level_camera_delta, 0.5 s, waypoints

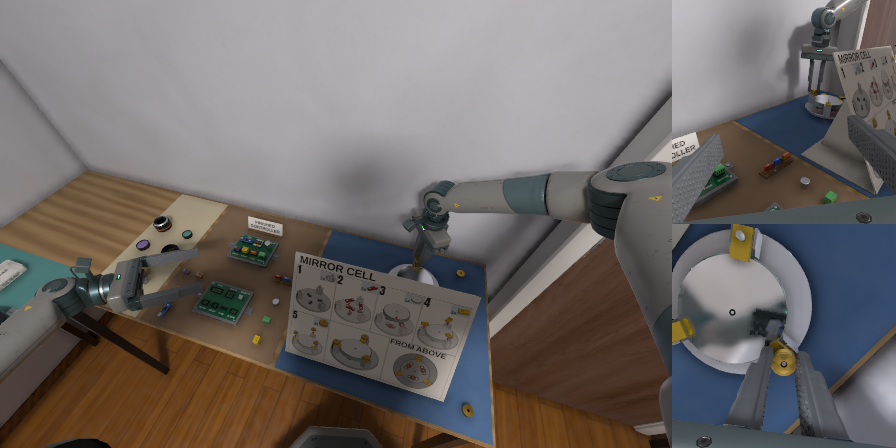R 266 732 516, 0 100 0, -27 0 96, 23. L -354 597 387, 91 16 39, 41 -22 -88, 128. Base. Camera 1568, 0 74 67, 100 0 0

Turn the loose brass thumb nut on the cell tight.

R500501500500643500477 L500500500500500500500 B500500500
